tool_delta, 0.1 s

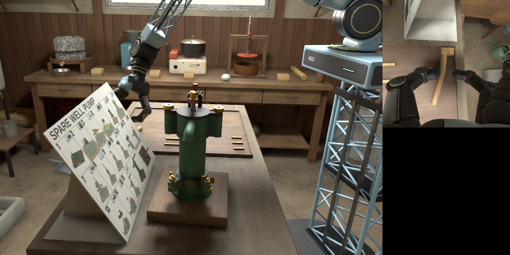R -234 420 1101, -20 84 -50, -98 -16 13, 28, tips 0 -27 158, 30 125 156, 0 24 160, -30 125 157. Base. Camera 1392, 1 37 93, 100 -2 0

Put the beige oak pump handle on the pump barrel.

R488494523496500504501t500500500i500500501m500500500 B500500500
